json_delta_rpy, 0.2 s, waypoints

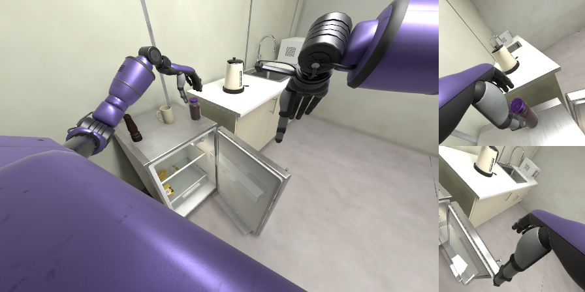R 720 47 1160, 0 0 -100, 100 0 0, 168, tips 26 -18 216, 37 182 218, 7 183 219, -22 184 213, -49 181 180. L 919 678 1106, 21 -10 -97, -97 12 -22, 117, tips 26 -9 218, 37 -153 220, 7 -152 219, -22 -152 213, -48 -156 191. Camera 124 41 1508, 66 36 -66, 47 -88 -1

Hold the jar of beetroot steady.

{"right": {"position": {"x": -0.2, "y": -0.4, "z": 0.3}, "rotation": {"roll": 0.1, "pitch": -0.2, "yaw": -0.1}}, "left": {"position": {"x": -9.1, "y": -3.0, "z": -2.2}, "rotation": {"roll": -5.0, "pitch": -3.3, "yaw": 6.6}, "grip": 0.71, "thumb": {"thumb_x": 0.1, "thumb_y": 0.6, "thumb_z": -0.8}, "index": {"index_x": 0.0, "index_y": -1.8, "index_z": -0.1}, "middle": {"middle_x": 0.0, "middle_y": -3.0, "middle_z": 0.0}, "ring": {"ring_x": 0.0, "ring_y": -3.5, "ring_z": -0.2}, "little": {"little_x": 0.0, "little_y": -2.0, "little_z": 0.0}}}
